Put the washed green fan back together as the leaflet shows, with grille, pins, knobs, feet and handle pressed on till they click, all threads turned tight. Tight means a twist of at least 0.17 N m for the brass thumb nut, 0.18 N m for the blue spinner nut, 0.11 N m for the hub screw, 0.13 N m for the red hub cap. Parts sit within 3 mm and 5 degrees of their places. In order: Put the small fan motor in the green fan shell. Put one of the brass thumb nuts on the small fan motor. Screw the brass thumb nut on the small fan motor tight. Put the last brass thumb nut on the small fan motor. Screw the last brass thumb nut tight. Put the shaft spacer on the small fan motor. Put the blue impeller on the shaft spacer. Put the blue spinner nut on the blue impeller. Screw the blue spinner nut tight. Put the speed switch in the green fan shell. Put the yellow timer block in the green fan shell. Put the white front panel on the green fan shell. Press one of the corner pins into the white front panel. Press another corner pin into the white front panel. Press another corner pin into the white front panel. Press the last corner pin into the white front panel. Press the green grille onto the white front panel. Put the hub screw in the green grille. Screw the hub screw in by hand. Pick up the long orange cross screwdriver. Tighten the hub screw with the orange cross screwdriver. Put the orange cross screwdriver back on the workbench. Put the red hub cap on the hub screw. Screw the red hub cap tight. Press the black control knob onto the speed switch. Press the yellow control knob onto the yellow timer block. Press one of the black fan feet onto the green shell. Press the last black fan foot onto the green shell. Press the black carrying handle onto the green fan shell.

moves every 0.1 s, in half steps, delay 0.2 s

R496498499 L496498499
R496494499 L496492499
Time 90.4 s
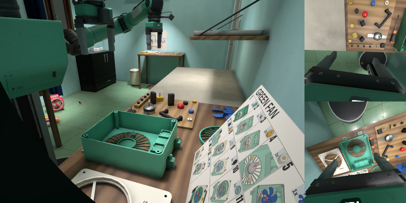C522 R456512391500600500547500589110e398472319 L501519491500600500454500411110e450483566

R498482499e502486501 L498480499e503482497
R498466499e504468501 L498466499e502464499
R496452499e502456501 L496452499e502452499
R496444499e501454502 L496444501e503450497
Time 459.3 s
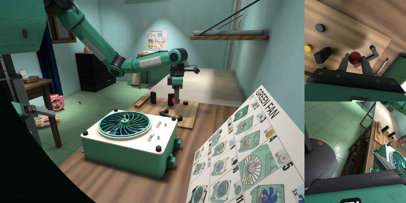C522 R401573380535557574579439509110e294559365 L524577439500600500500500400036e447545486

L430480421499450502500e501502488
L430478421499448502500e508498492
L428478421499448502500e512496487
L428478421498448501500e515496481
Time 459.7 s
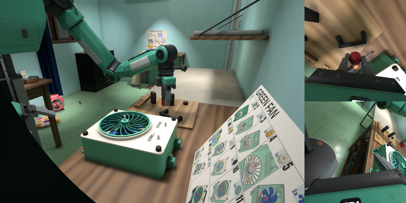C522 R401573380535557574579439509110e294559366 L510572422500600500537500407036e446547482

L428478421499448502500e518494478
L430480421500450500500e520494470
L430480419500450500500e522492464
L428480419498448501500e518496455
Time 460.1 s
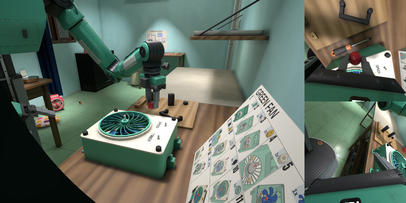C522 R401573380535557574579439509110e294559366 L495568405500600501569500428036e450546477

L430480421498448501500e519496451
L433484426500452500500e521492452
L449500443500464500500e508498461
L468516465498478501500e492508475
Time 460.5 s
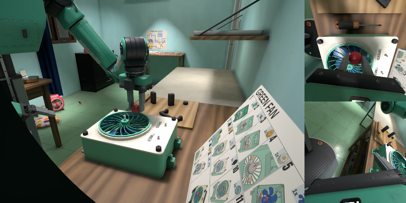C522 R401573380535557574579439509110e294560366 L480564388500600500591500458036e454545467

L484516483498490501500
L493506496500496500500
hold
hold
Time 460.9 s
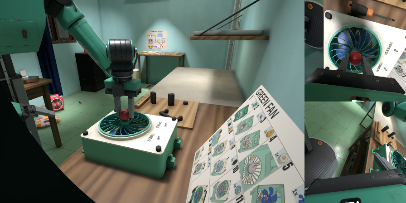C522 R401573380535557574579439509110e294560366 L474567381500600500596500472036e453546464

hold
L498502499
L498506501
L498508501
L498508501
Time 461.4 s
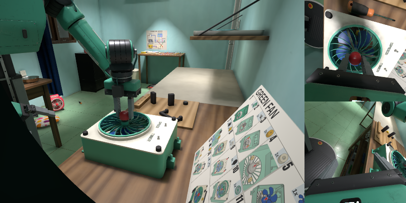C522 R401573380535557574579439509110e294560366 L474567381500600500596500472036e452546464

L498506499
L498502499
hold
hold
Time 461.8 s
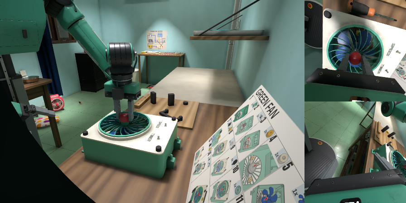C522 R401573380535557574579439509110e294560366 L474569381500600500596500472036e452547465

hold
L498498501
hold
L498500501
hold
L498502499
L498504499
hold
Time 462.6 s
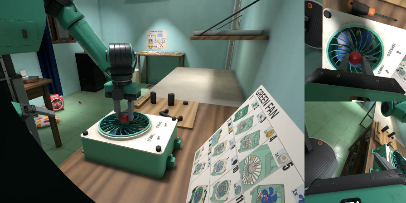C522 R401573380535557574579439509110e294560366 L474569381500600500596500472036e452547465

L498504501
L498506501
hold
L498504499
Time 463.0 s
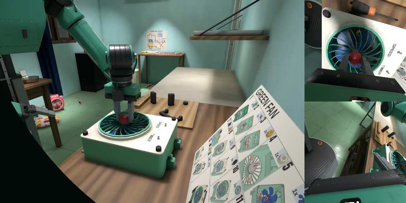C522 R401573380535557574579439509110e294560366 L474571381500600500596500472036e451547465

hold
L498498499
hold
hold
hold
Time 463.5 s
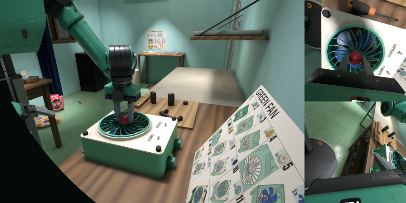C522 R401573380535557574579439509110e294560365 L474571381500600500596500472036e451547465

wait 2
L498498499500544500500e528478512
L499498498500588500500e579436531
L499498498500604500500e590420534
L500498500500606500500
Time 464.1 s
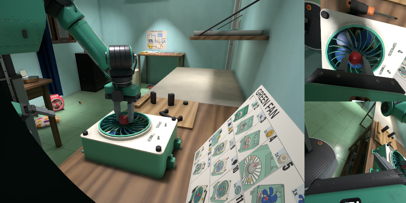C522 R401573380535557574579439509110e294560366 L474571381500600500583500444036e459541468

L498498499500606500500
L498498499501608498500
L498498499501608498500e534458505
L498498499501606498500
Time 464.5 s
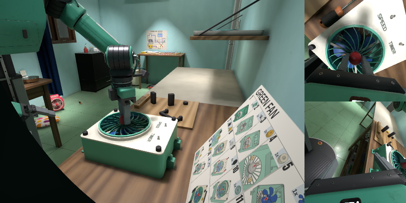C522 R401573380535557574579439509110e294560366 L474571381500600500529500404036e469530472

L499498498500604500500
L499498498500606500500
L498498499501606498500
L496498499501606498500
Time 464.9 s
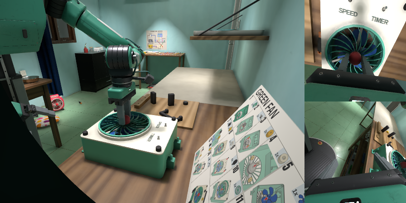C522 R401573380535557574579439509110e294559366 L474571381500600500453500412036e475523473

L496498499500606500500
L496498499501606498500e521466497
L496498499501606498500
L498498499500606500500
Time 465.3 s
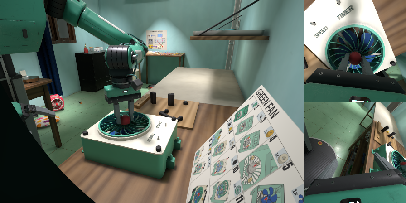C522 R401573380535557574579439509110e294559366 L474571381500600500404500471036e479516473

L498498499501606498500e509486496
L498498499499606498500
L496498499500606500500
L496498499501606498500
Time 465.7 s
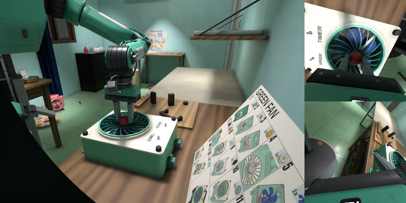C522 R401573380535557574579439509110e294560366 L474571381500600500417500556036e482511473

L496498499498606499500
L498498499498606499500
L498498499498606499500
L498498499500608500500
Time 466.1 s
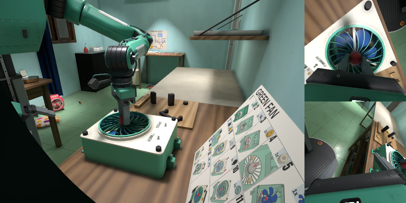C522 R401573380535557574579439509110e294560366 L474571381499600500471500596036e485506472

L498498499498606499500
L498498499498606499500e512472495
L498498499500606500500
L498498499500600500500
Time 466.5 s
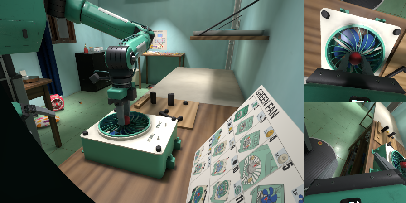C522 R401573380535557574579439509110e294559366 L474571381500600501547500588036e487501471

L498498499498564499500
hold
hold
hold
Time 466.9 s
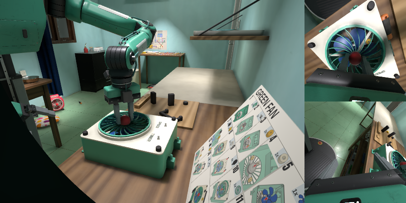C522 R401573380535557574579439509110e294559366 L474572381500600501588500548036e488498470

L496498499500500500511
L496498499500492500500
L498498499498458499500
L500498500498420499500
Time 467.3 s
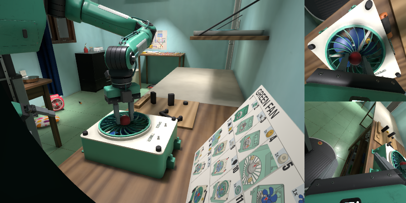C522 R401573380535557574579439509110e293559366 L474571381500600501588500548047e488498470

L498498501499400502500
L498498499499396502500
L498500499500396500500
L498498499500396500500e491518502
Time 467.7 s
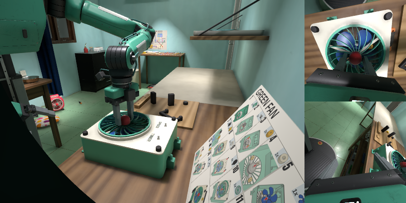C522 R401573380535557574579439509110e293559366 L474571381499600500537501593047e486503472

L498498499500398500500
L498498499500398500500
L498498499500396500500
L498498501502396501500
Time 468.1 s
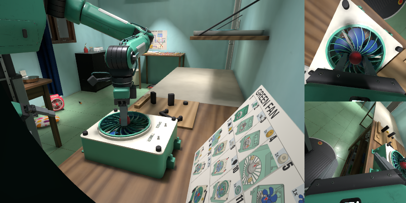C522 R401573380535557574579439509110e293559366 L474571381499600499472501596047e484507473

L498498499500396500500
L498498499500398500500
L498500501500398500500
L498500501500396500500e488524499
